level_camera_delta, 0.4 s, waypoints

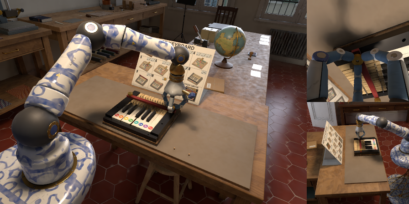R 113 514 734, 0 100 0, -98 0 -20, 20, tips 0 -18 132, 15 8 132, -16 9 132. Base. Camera 585, 3 55 84, 100 -5 0

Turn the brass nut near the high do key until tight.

R500502500500435500508t500495500i505503500m496502500 B500500500
